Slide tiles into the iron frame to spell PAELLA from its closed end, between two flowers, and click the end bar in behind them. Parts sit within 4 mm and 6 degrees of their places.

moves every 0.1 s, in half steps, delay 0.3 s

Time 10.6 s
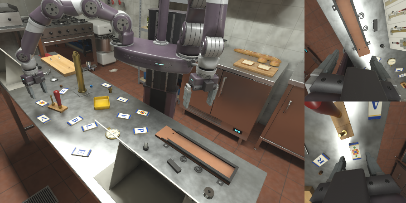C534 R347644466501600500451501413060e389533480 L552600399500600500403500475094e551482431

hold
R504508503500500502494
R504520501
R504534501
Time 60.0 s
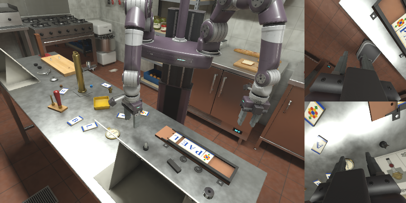C534 R481640413501600500563500423060e486523448 L613627404500600500401500512043e601507433

R374514518500510502500
R376514519500510502500
R390512517
R409510514500504502500
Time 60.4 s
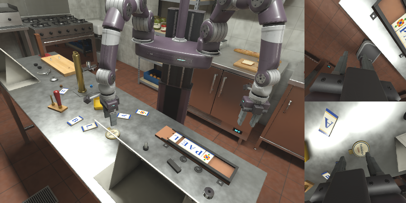C534 R455642417501600500557499418060e468525450 L613627404500600500401500512043e601507433

R436506510500504502500
R460504508
R481500503
R493500503
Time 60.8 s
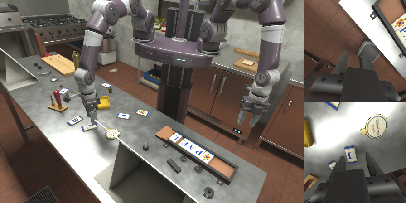C534 R432645420501600500553500415060e452531454 L613627404500600500401500512043e601507433

hold
hold
R499508504500500500494
R499522506
R499538508
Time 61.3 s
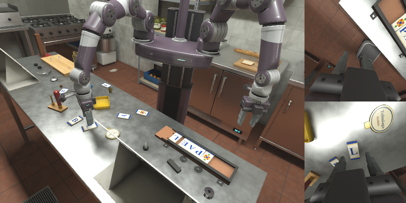C534 R430645420500600500553500415060e451532455 L613627404500600500401500512043e601507433

R497548508
R497546506
R499538504
R500526502
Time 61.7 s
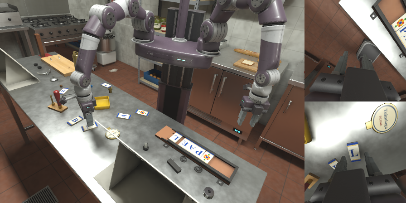C534 R430650421500600500553500415054e450536454 L613627404500600500401500512043e601507433

R500516502
hold
hold
hold
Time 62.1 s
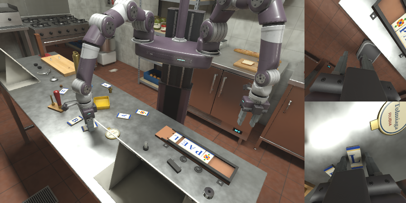C534 R429658421501600501553500415054e450543454 L613627404500600500401500512043e601507433

R502500502500500500475
hold
hold
R499500504
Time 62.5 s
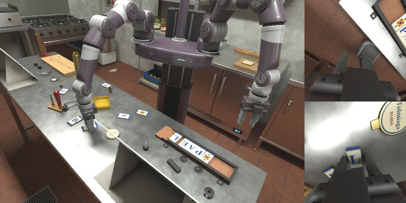C534 R429659421500600500553500415054e450544454 L613627404500600500401500512043e601507433

R499498504
R499490504
R502478502500502500504
R510452502500512500500
R526430502500528500500
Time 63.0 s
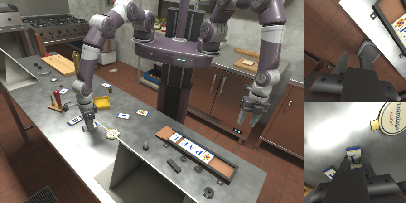C534 R430659421500600500553500415036e450544454 L613627404500600500401500512043e601507433

R562430502500554500500
R597446501502578500500
R611464502502592500500
R611476502502598500500
